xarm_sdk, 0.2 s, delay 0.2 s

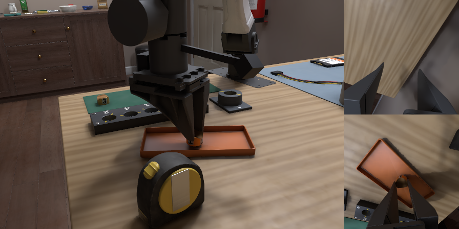R 377 -65 828, 0 1 -100, 91 41 0, 25. L 395 294 911, -1 -2 -100, -5 100 -2, 75. Camera 615 268 1035, -47 -79 -40, -85 53 -4
right.set_servo_cartesian([376.5, -65.2, 827.7, 179.9, -0.3, 114.3])
right.set_gripper_position(284)
left.set_servo_cartesian([395.5, 294.5, 911.3, -179.1, -0.8, -177.0])
left.set_gripper_position(850)

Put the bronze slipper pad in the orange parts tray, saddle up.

right.set_servo_cartesian([375.8, -65.6, 824.0, 179.9, -0.3, 114.3])
right.set_gripper_position(476)
